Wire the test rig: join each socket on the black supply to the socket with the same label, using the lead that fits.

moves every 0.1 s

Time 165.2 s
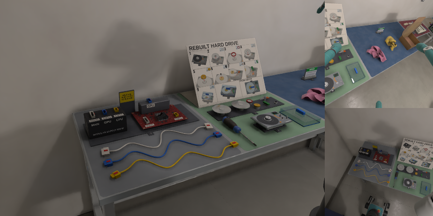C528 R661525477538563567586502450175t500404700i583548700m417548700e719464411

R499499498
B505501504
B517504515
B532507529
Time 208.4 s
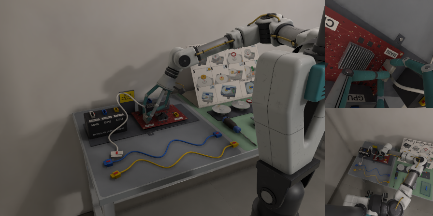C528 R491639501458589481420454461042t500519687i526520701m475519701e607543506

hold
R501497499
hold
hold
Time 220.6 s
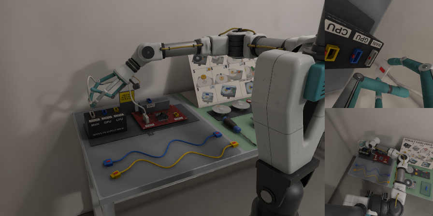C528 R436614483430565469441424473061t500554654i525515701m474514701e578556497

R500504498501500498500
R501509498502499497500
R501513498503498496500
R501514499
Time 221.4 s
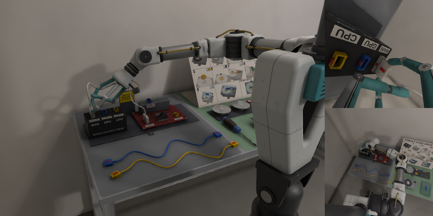C528 R436621483433569470438427470062t500554654i525515701m474514701e575557495

R500504498
hold
R500503498
hold
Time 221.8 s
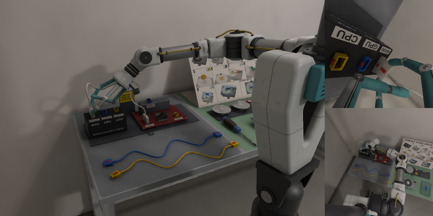C528 R436621483433568470439427470063t500554654i525517701m474515701e575557495

hold
hold
Rt500490512
hold
Rt500489512
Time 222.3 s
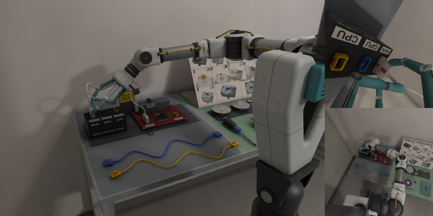C528 R436622483433568470439427470057t500545664i525517701m474515701e575557495

Rt500488511
Rt500488511
Rt500488510
R500501498t500488509
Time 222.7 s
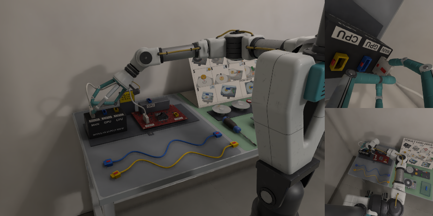C528 R436622483433568470439427470047t500530678i525517701m474515701e575557495

hold
hold
hold
Rt500497503
R500501498500500498500
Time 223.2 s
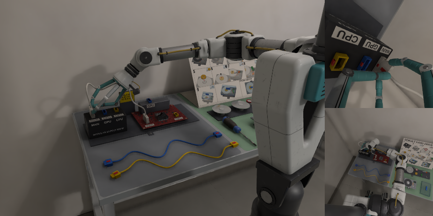C528 R436622483433568470439427470041t500521685i525517701m474515701e575557495

R499500498503500494500
R499498498505499488500
R498496497507499484500
R498496497508500482500
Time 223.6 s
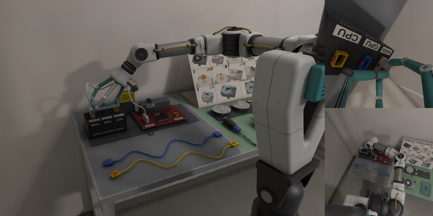C528 R436621483441576473432435467040t500519687i525517701m474516701e570553493

R499496498509500481500
R499496498509500481500
R499496498508500481500
R499496498508500482500
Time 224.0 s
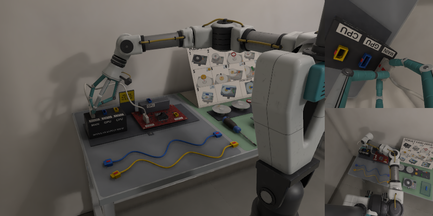C528 R437620483458589480420454461041t500519687i525518701m474517701e558545486

R500498498506500487500
hold
hold
R503501500
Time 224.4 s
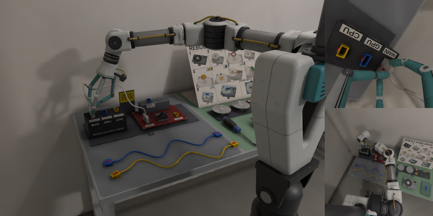C528 R437620483468593485416464459041t500519687i524519701m474517701e552543480

hold
hold
R503503500e498499498
R503505500
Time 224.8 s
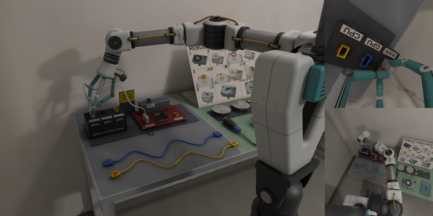C528 R437620483468594485416465459041t500519687i524519701m474518701e552543480

R503507500
R503508500
R503509500
R503510500
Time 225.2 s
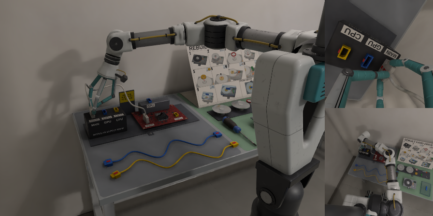C528 R438621483467593485416464459042t500519687i524520701m474518701e552542480

R502512500
R502512500
hold
R502509499
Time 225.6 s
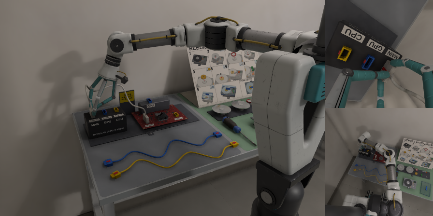C528 R438622484467593485416464459043t500519687i525521701m475520701e552543481

hold
hold
R501504499
R501500499
R501496498
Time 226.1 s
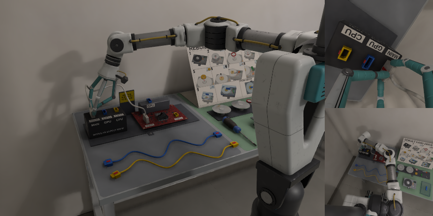C528 R438622484467593485416464459043t500519687i525521701m475519701e552543480

R501495498
R501495498
hold
hold
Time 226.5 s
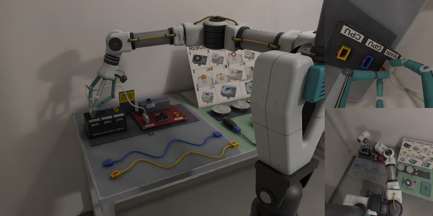C528 R437621483468594485416465459042t500519687i524519701m474518701e552543480

hold
Rt500522484i507504500m496502500
Ri511506500m494503500
Rt500521483i513507499m494503500
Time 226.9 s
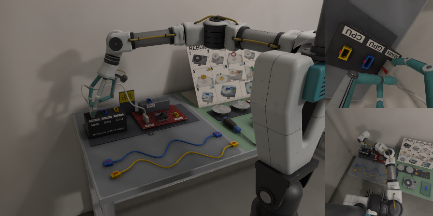C528 R438621484469594485415465459063t500537674i532524701m470520701e552542480

R500497499t500517482i504501499m497501499
Rt500513484i497496499m500499499
Rt500508488i495494500m501498499
Ri497495500m501498499
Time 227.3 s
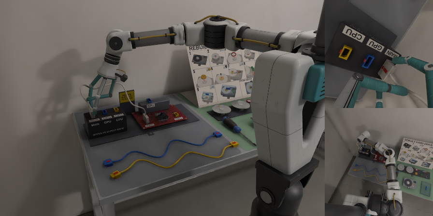C528 R438621484468594485416465459071t500552656i532520700m469519700e552542480

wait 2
Rt500501499
R501497499
R506485499
R512470498
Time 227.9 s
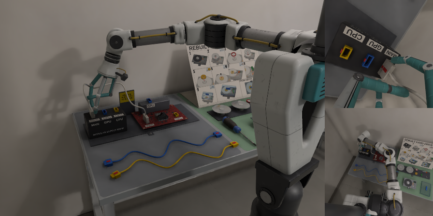C528 R439618484468594485415465460070t500553654i531519700m470518700e552542481

R520456493e520472516
R527451484e525465518
R532453475500500498500
R525469478
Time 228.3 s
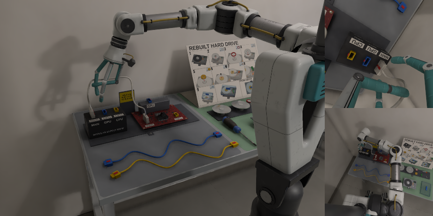C528 R448603479469594486415466459070t500553654i531519700m470518700e562530487

hold
hold
hold
hold
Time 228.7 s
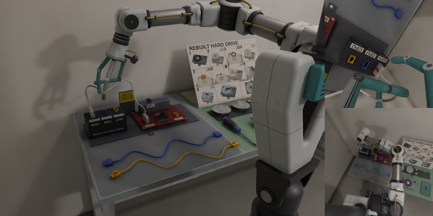C528 R450601477470594485415466460071t500553654i531519700m470518700e564528488

hold
hold
hold
R512492492501500498500
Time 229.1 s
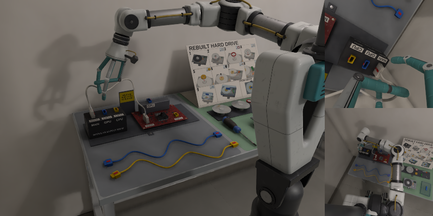C528 R450601477470594485415467460071t500553654i531519700m470518700e564528488

R524484485502500496500
R534477479503500495500
R537476478504500494500e518475505
R544477481504500491500e520473504
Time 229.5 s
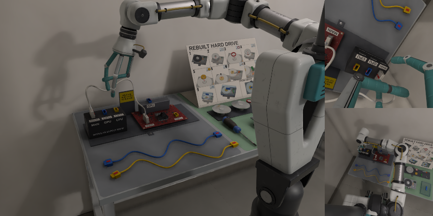C528 R462594471476596489413473458071t500553654i531519700m470518700e570521490

R551478484505500488500e520471502
R557478487506500486500e521471501
R559480490506500485500e518472499
R560485492507501484500
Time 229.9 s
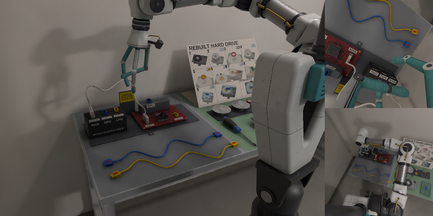C528 R479588467488599495410487458071t500553654i531519700m470518700e577511491

R561490494507501483500
R561496496508501482500
R561502498508501481500e513484498
R560509500508501481500e509488498
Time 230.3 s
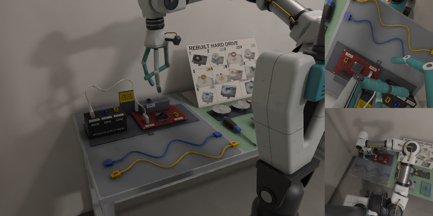C528 R505587467511599505410512459071t500553654i531519700m470518700e583504491

R559514500508500482500e509491499
R558520502508500482500
R557524504508500483500
R554530504508501483500
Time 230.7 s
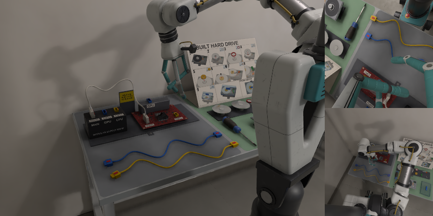C528 R526594469531594514414534461071t500553654i531519700m470518700e586502491

R551535504507501484500
R547541505507501485500e495514505
R543546506506500486500e492517505
R538550505506500488500
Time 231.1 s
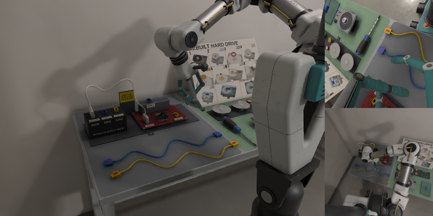C528 R543608471547586520421551465071t500553654i531519700m470518700e585506492

R533553505505500490500
R527552505504500493500
R522549504502500496500
R516542503
